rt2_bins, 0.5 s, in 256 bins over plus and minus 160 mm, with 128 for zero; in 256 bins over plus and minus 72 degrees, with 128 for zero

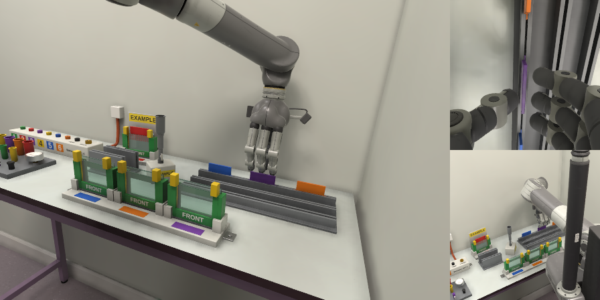R 730 -2 86, -8 -2 -100, -95 -29 8, 14, tips 0 -19 176, 30 17 178, 0 17 178, -30 18 178. Camera 120 -325 328, 76 58 -30, 62 -78 7

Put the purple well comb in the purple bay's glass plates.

0 128 127 105 127 128 128 232 128 128 128 128 128 128 128 128 128 128 128 128
